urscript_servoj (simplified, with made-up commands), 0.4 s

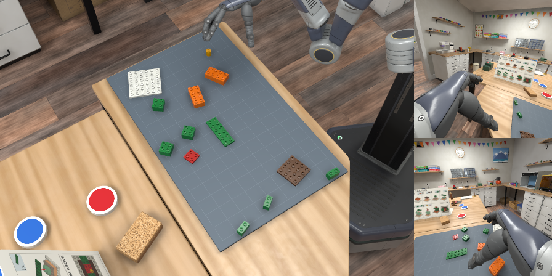R joints 79 16 -8 129 54 -90 19, 371 -432 210, 66 30 -68, 62 -73 28, 96, tips 15 -12 123, 21 106 124, 4 106 125, -13 107 122, -28 104 102. L joints -74 65 68 145 -24 -91 -8, 429 105 285, 51 -57 -64, -86 -42 -30, 96, tips 15 12 123, 21 -106 124, 4 -106 125, -13 -107 122, -28 -104 102. Torso joints 587. Base. Camera 1054 88 1125, -39 -35 -85, -63 78 -4
right: servoj([1.3823, 0.2870, -0.1456, 2.2471, 0.9390, -1.5733, 0.3267])
right: rq_move(0)
right: set_thumb([0.015, -0.012, 0.123])
right: set_index([0.021, 0.106, 0.124])
right: set_middle([0.004, 0.106, 0.125])
right: set_ring([-0.013, 0.107, 0.122])
right: set_little([-0.028, 0.104, 0.102])
left: servoj([-1.2935, 1.1413, 1.1934, 2.5314, -0.4227, -1.5969, -0.1397])
left: rq_move(0)
left: set_thumb([0.015, 0.012, 0.123])
left: set_index([0.021, -0.106, 0.124])
left: set_middle([0.004, -0.106, 0.125])
left: set_ring([-0.013, -0.107, 0.122])
left: set_little([-0.028, -0.104, 0.102])
set_torso([0.587])
set_base([0.000, 0.000, 0.0000])

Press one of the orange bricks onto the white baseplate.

right: servoj([1.3738, 0.2879, -0.1520, 2.2410, 0.9276, -1.5643, 0.3291])
left: servoj([-1.2893, 1.1396, 1.1992, 2.5185, -0.4177, -1.5877, -0.1374])
set_base([-0.002, 0.000, -0.0022])
